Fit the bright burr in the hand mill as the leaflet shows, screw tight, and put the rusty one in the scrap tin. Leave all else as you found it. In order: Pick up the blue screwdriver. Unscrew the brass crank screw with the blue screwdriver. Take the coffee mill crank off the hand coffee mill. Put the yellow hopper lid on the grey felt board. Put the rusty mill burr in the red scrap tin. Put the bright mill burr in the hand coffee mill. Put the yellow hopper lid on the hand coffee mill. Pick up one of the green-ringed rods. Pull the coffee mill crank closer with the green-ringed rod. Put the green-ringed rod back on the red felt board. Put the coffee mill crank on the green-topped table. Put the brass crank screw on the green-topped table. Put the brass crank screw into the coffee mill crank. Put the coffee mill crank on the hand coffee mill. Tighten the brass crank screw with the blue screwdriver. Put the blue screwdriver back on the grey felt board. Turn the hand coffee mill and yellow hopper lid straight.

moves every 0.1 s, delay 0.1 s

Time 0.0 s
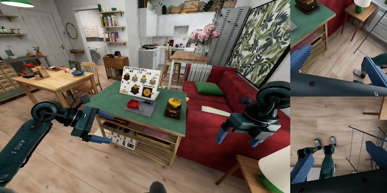C533 R586588299500600499599499490110e626512240 L464586315576562517518506402110e389595253 E506533

hold
B503501498
B511505495
B522509489
B533514484
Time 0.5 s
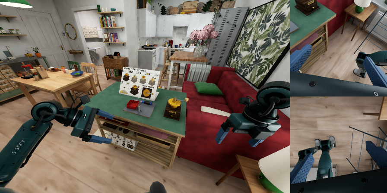C533 R586588299500600500599500490110e626512241 L464585315576562518518506402110e389595254 E506533

B543518479
B551521475
B557523471
B561524470
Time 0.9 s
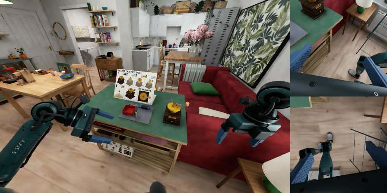C533 R586588299500600500599500490110e627512240 L464586315576562517518506402110e389595254 E506533

B562525469
B562525470
B559524471
B554521473
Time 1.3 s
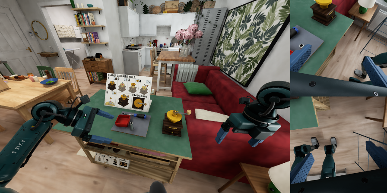C533 R586588299500600499599500490110e627512240 L464586315577562517518505402110e389595253 E506533

B547519476
B538516481
B528512486
B517507491
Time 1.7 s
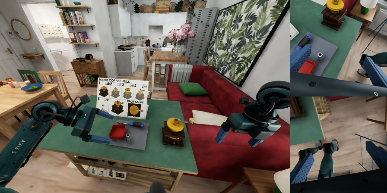C533 R586588299500600499599499490110e627511239 L464586315577562517518505402110e389595253 E506533

hold
hold
hold
hold
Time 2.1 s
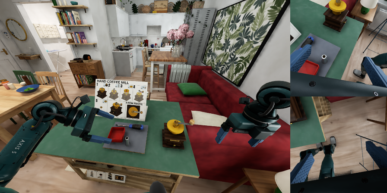C533 R586588299500600499599500490110e626512240 L464586315576562517518506402110e389595254 E506533

hold
hold
hold
L501503504500501501500
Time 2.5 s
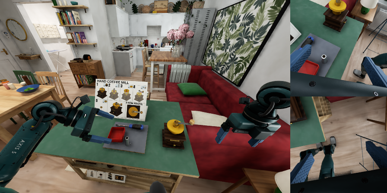C533 R586588299500600499599500490110e626512240 L464586315576562517518506402110e389595253 E506533

L502507511500502503460
L504513520499503505460
L505518528498505507460
L506523535498506509460
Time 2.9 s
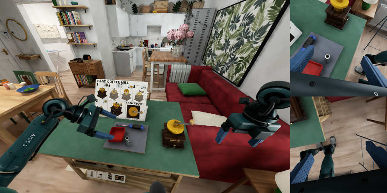C533 R586588299500600499599499490110e626512240 L466591322573567513512505401090e391593262 E506533

L507526539499507510460
L508527540499507510500e525497538
L508526541499507510500e528496537
L507526541499507511500e529492536
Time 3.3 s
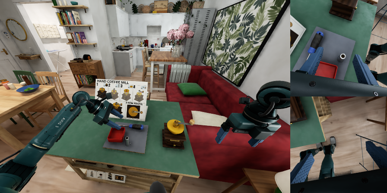C533 R586588299501600499599499490110e626511240 L469602339563577503501503400054e401591278 E506533

L507526540499506511500
L507524537499506510500
L506521533499505508500
L504515524499504506500
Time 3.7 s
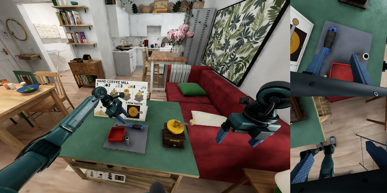C533 R586588299500600499599499490110e626512240 L471612355552585496491500400050e413586291 E506533

L502510515500502504500
L501505507
hold
hold
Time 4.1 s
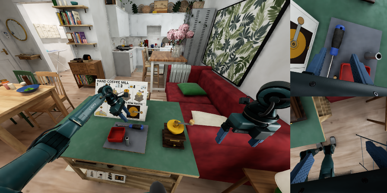C533 R586588299500600499599499490110e626512240 L472615359549587495489500401050e417584294 E506533

L500500500500500500500
hold
L500501500500500500497
L502507500
L503514501500501500500
L504524502500502500500
